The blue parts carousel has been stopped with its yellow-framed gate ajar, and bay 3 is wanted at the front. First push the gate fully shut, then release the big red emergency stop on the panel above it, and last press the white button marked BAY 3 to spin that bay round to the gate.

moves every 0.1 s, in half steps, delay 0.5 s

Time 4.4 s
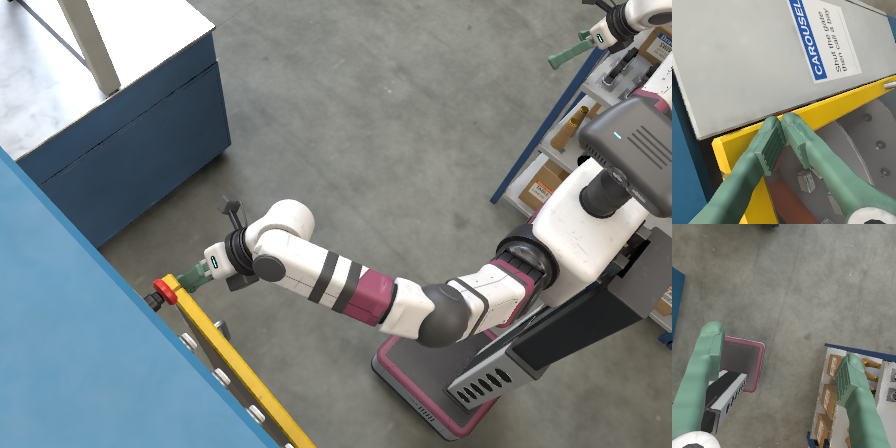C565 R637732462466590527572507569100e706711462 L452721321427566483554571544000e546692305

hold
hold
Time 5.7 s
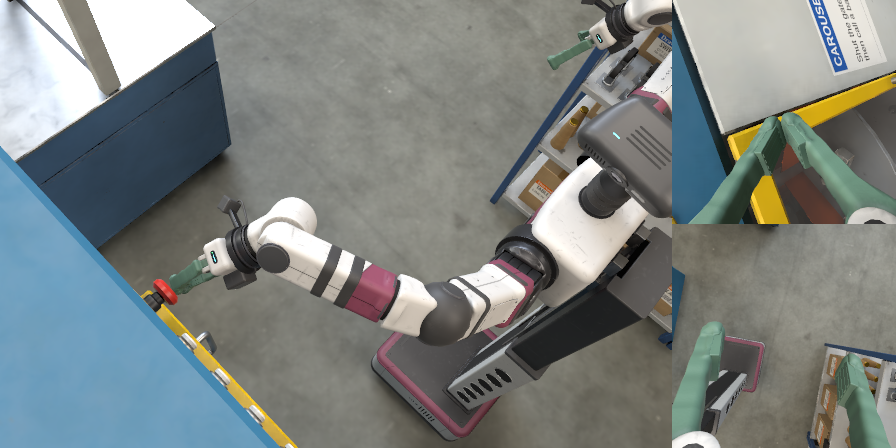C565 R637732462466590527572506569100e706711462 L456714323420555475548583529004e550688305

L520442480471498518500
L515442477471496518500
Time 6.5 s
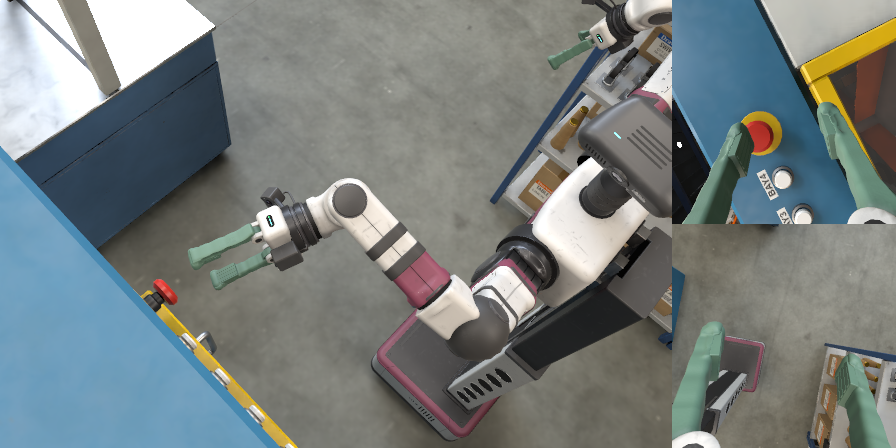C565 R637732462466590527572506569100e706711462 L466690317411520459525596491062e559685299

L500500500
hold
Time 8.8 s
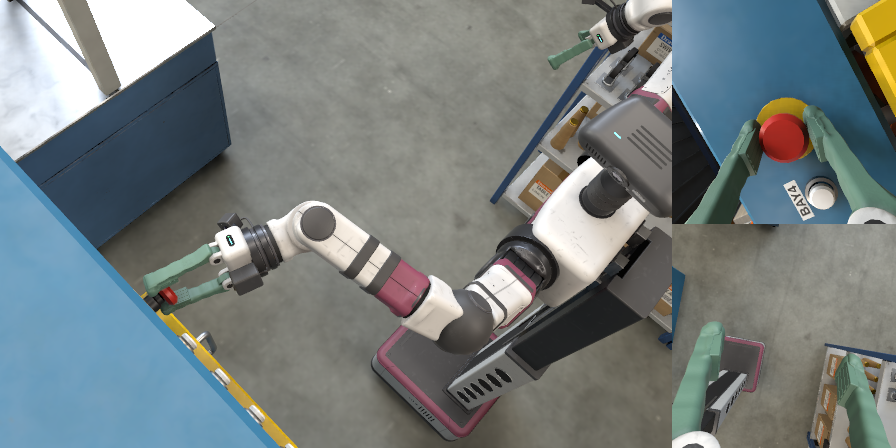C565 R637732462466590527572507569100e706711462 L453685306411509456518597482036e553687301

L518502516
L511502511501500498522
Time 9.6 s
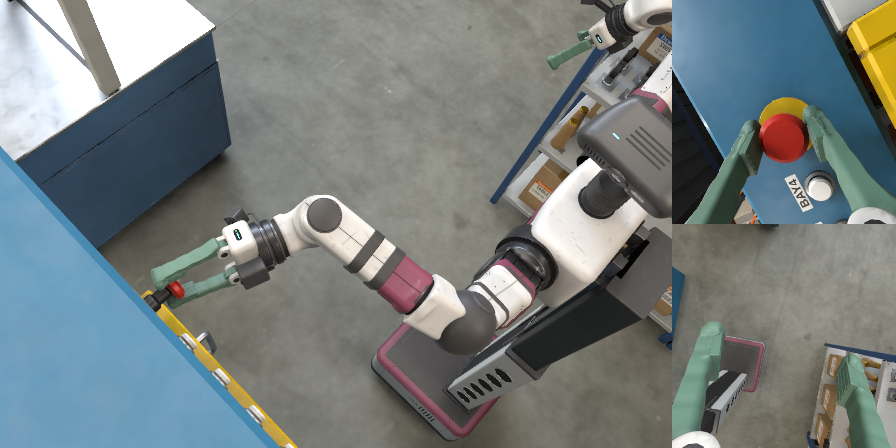C565 R637732462466590527572506569100e706711462 L455685309411508456518597482037e555686301

hold
hold
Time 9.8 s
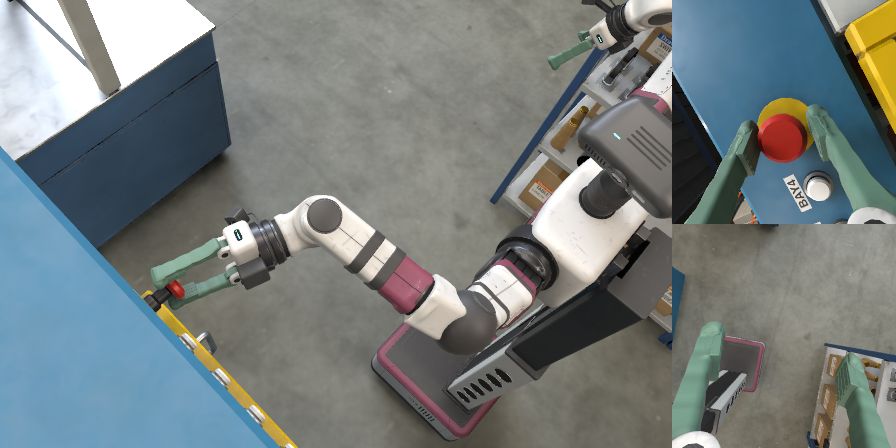C565 R638732462466590527572506569100e706711462 L455685309411509456518597482050e554687301

hold
hold
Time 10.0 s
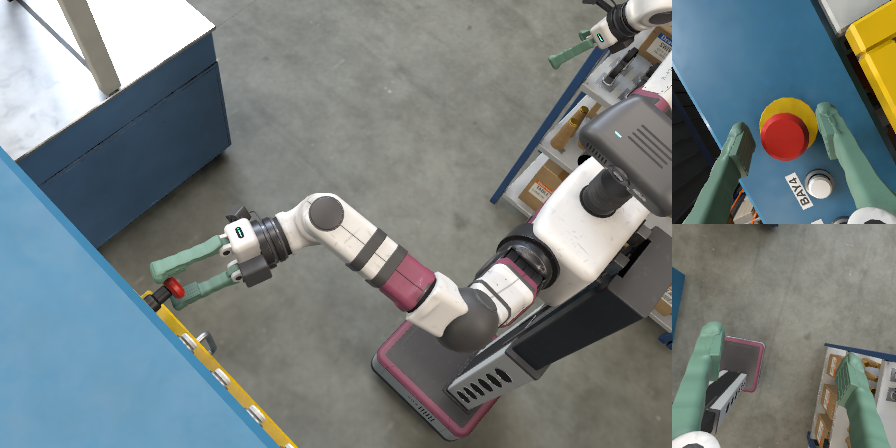C565 R638732462466590527572507569100e706711462 L455685309411509456518597482058e554687301

L502500501
L502500501
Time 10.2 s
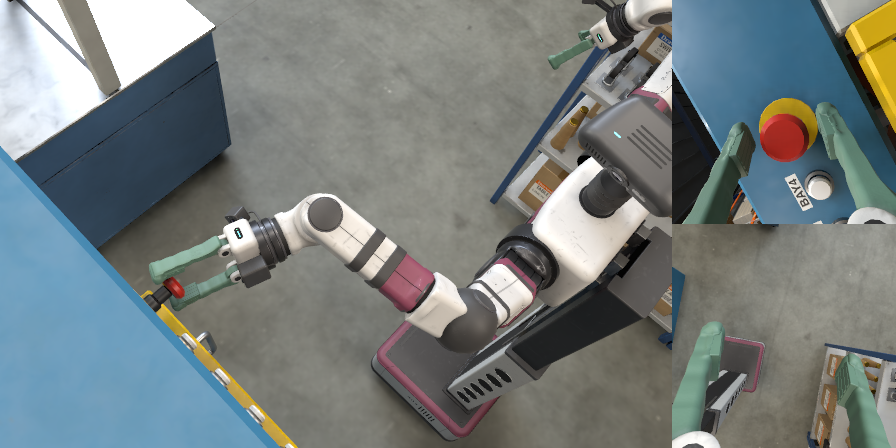C565 R637732462466590527572506569100e706711462 L455685309411509456519597482058e554687301

L511500506501500498500
L524498508501500496460
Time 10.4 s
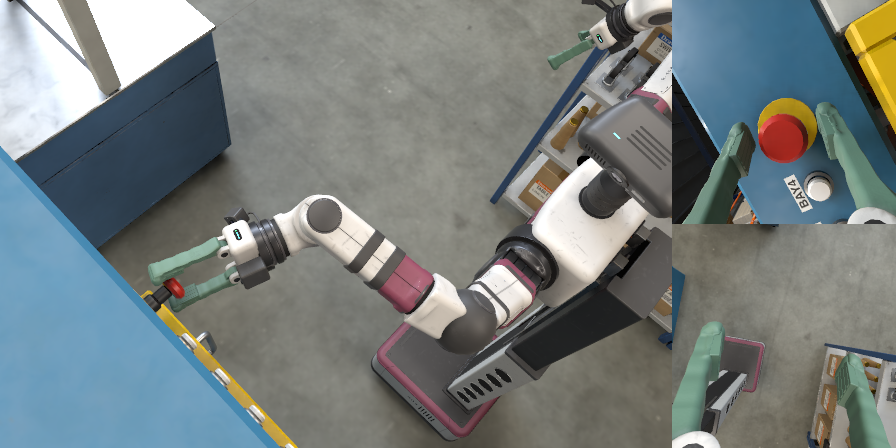C565 R637732462466590527572506569100e706711462 L455685309411509456519597482058e554687301

L545492507502498494460
L563490500504494491460
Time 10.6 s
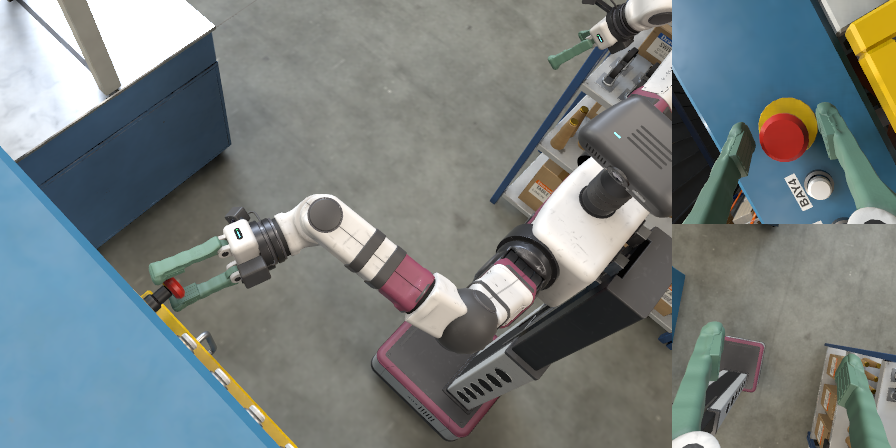C565 R637732462466590527572507569100e706711462 L455685309411509456519597482058e554687301

L573492477508486486500
L574496453509478482460
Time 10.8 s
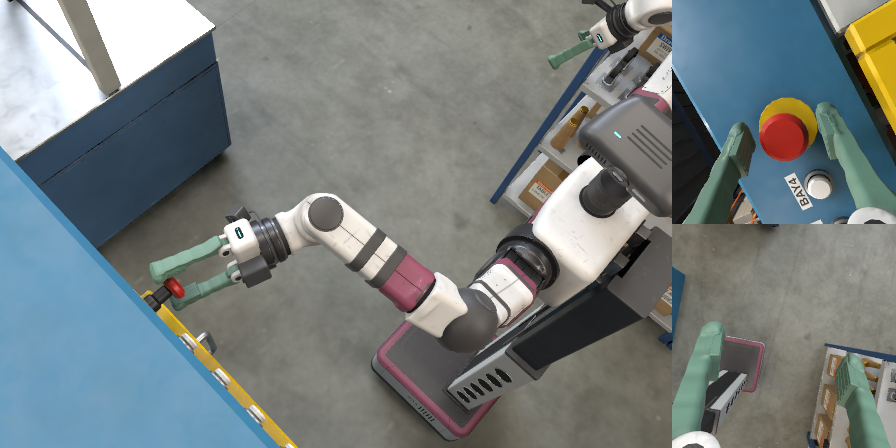C565 R637732462466590527572506569100e706711462 L456685310411510456519597482058e555686301

L562504439509474479460
L548510431510472477466
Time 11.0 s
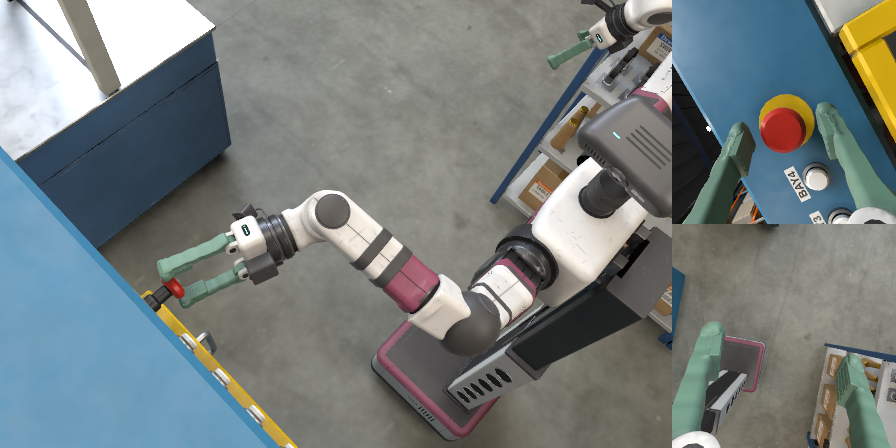C565 R637732462466590527572506569100e706711462 L460684311411512456521596483057e557686299

L535512428509472479500
L523510430507476480500
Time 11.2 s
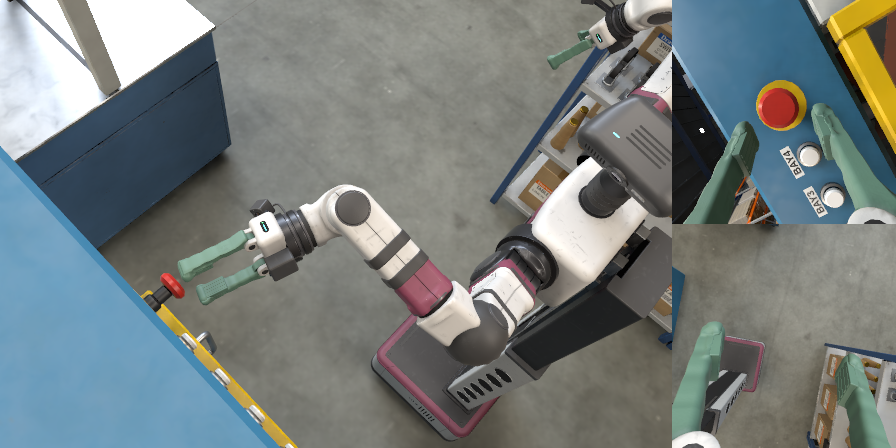C565 R637732462466590527572506569100e706711462 L468683309414517452527595487043e559687296

L508508440505482486500
L495506451503486492500
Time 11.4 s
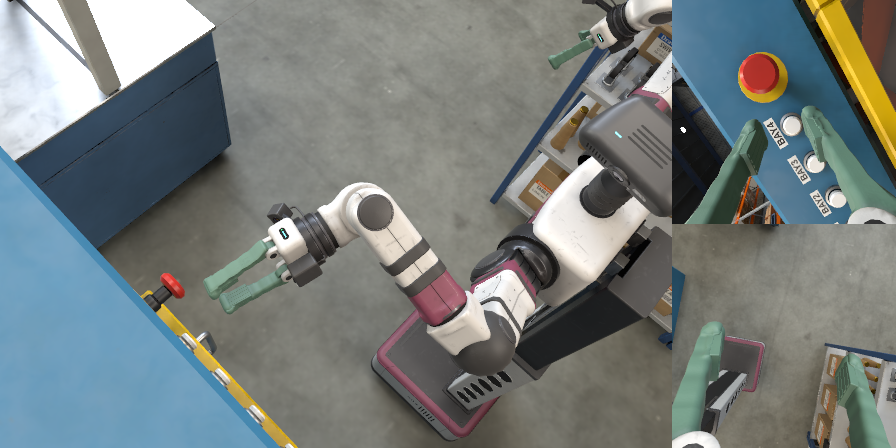C565 R638732462466590527572507569100e706711462 L477684301422528444537593494020e560688293

L487502465
L483500477
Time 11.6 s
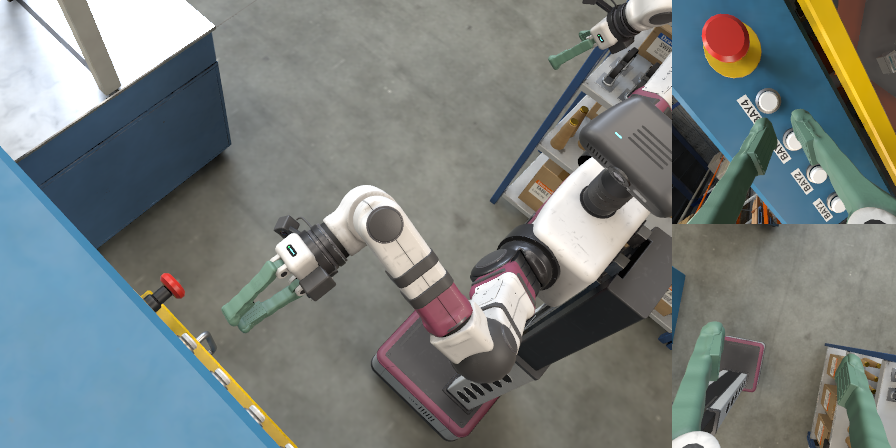C565 R637732462466590527572507569100e706711462 L480685293430535438544590501002e560690292

L482500484
L484498488
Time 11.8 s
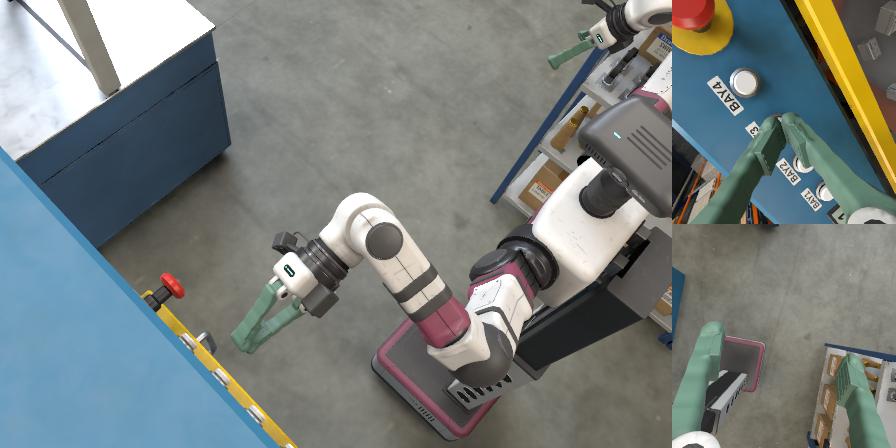C565 R637732462466590527572507569100e706711462 L481686287435540435548588506000e559691291

L490498493
hold
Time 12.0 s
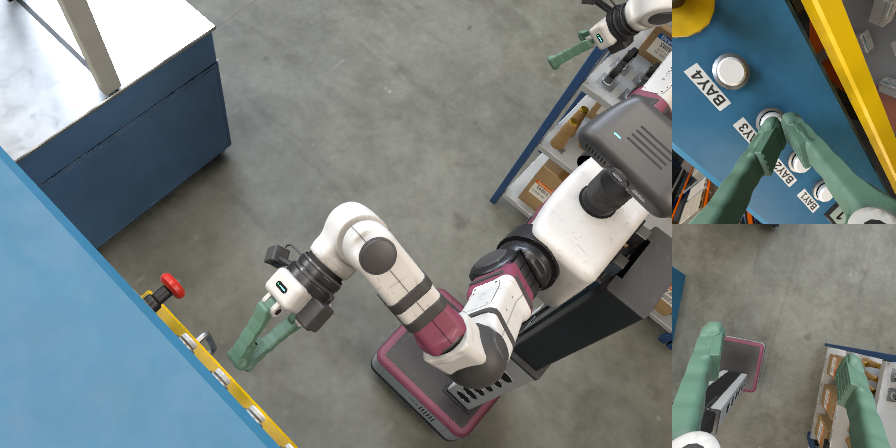C565 R637732462466590527572507569100e706711462 L479686283437540434549587507000e558692291

hold
hold
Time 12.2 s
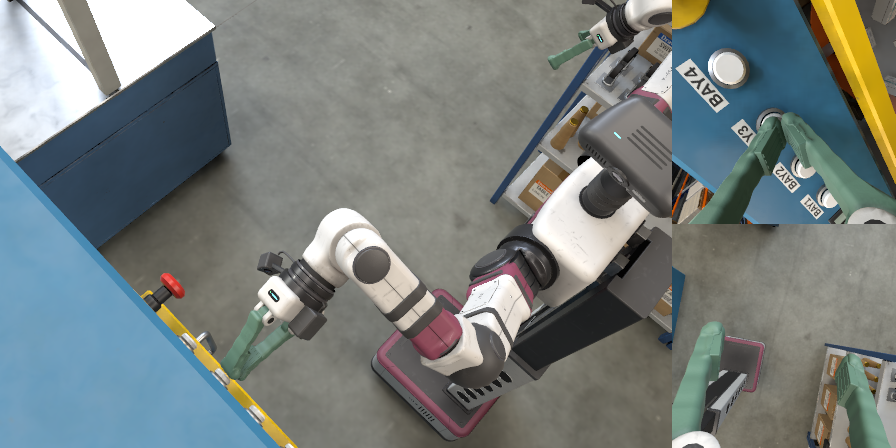C565 R637732462466590527572507569100e706711462 L477686282437540433549587507000e557692292

hold
hold
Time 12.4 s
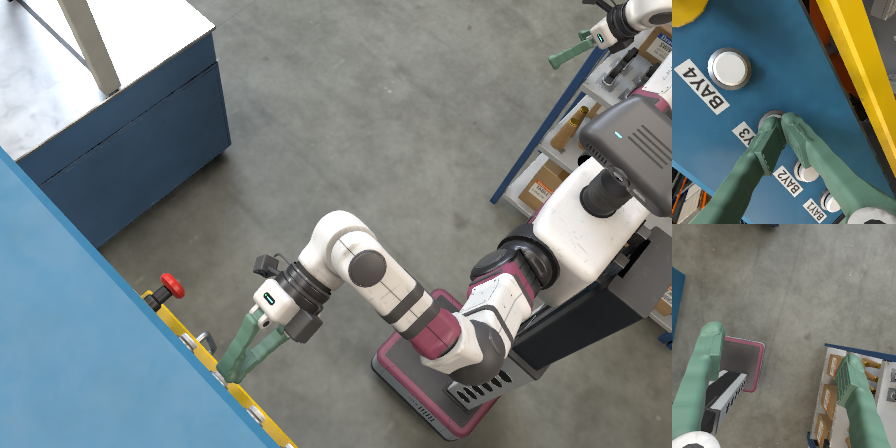C565 R638732463466590527572507569100e706711462 L477685282437540433548587507000e557691292

hold
hold
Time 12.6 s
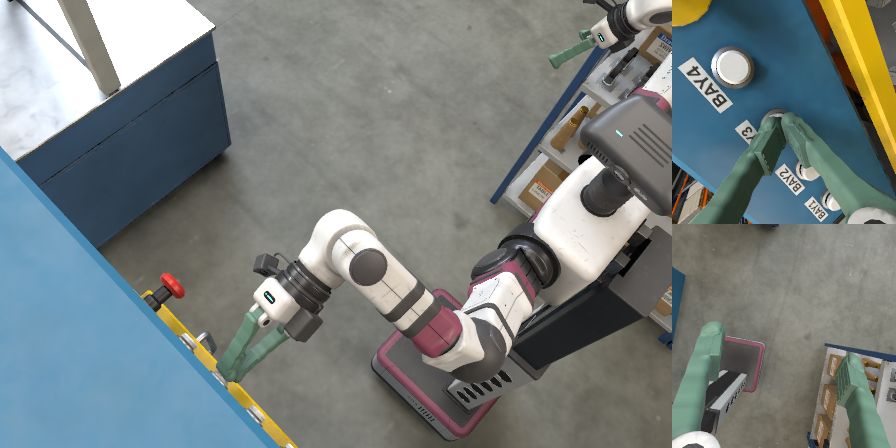C565 R638732463466590527572507569100e706711462 L477685282437540433548587507000e557691292

hold
L502504504
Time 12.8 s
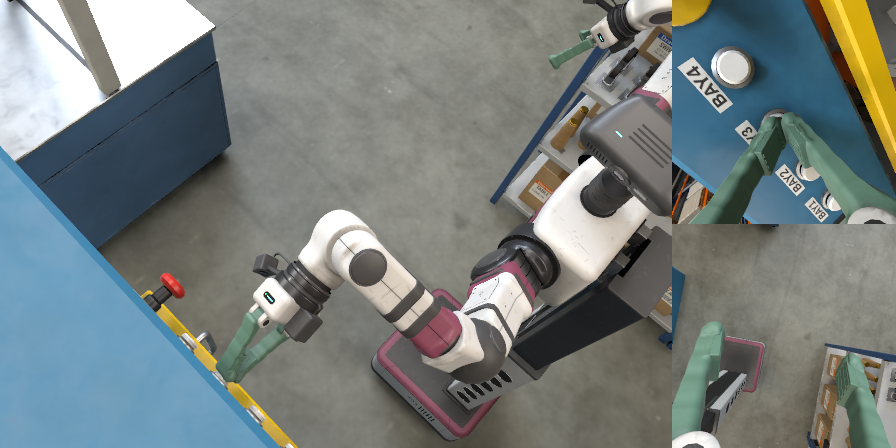C565 R638732463466590527572507569100e706711462 L477685282437540433548587507000e557691292

L513504515500500500540
L527508531502502497540
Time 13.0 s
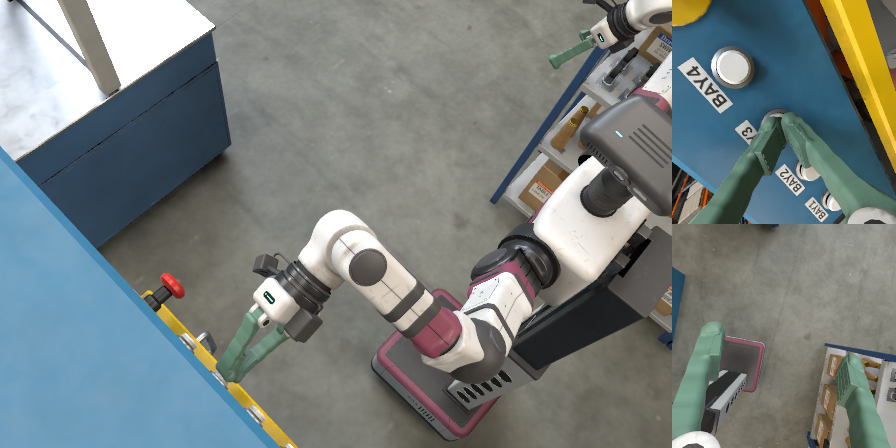C565 R638732463466590527572507569100e706711462 L477685282437540433548587507000e557691292

L542514547508504493540
L551526562517506488540
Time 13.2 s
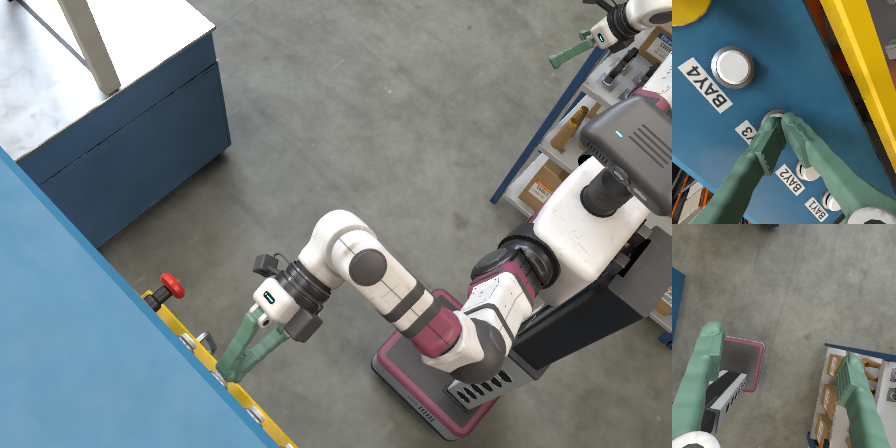C565 R638732463466590527572507569100e706711462 L477685282437540433548587507000e557691292

L554538571523508483540
L548544569526508479540
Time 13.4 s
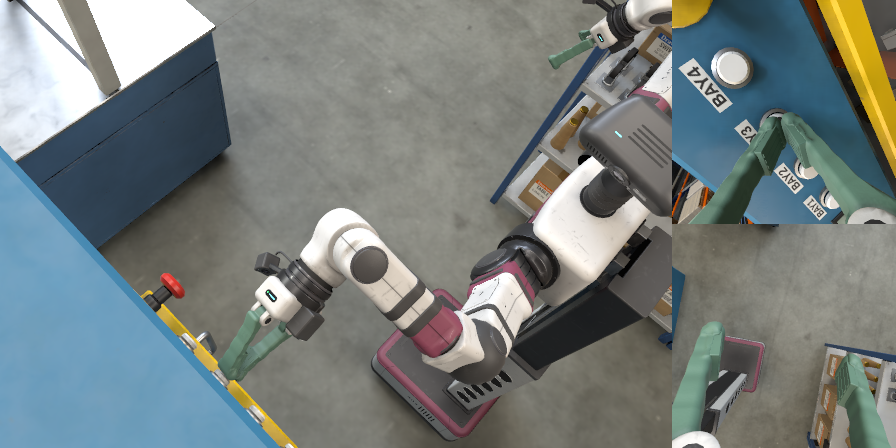C565 R637732462466590527572506569100e706711462 L479686284437540433549587507000e558691292

L541544562525508477540
L531542551524508478540
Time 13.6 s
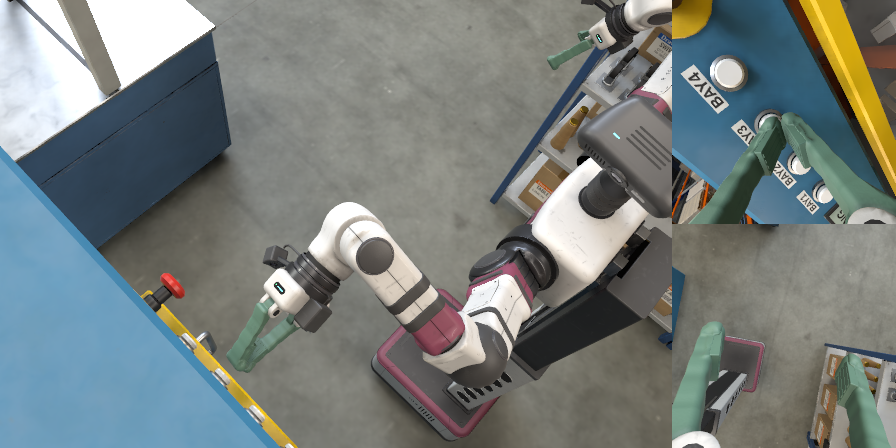C565 R637732462466590527572506569100e706711462 L484688290437545436551585509004e559690291

L524534541522506481540
L520526530517504485540
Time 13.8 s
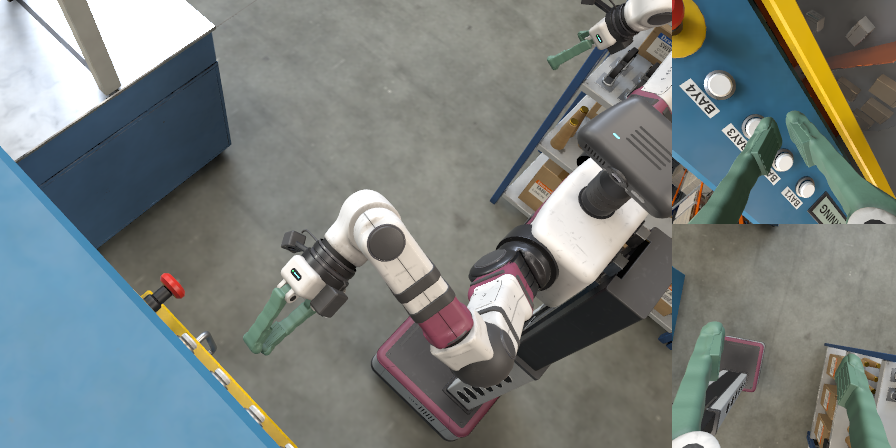C565 R638732462466590527572506569100e706711462 L490692298439554443557581515020e561689292

L514516521510502490540
L507506510505502496540
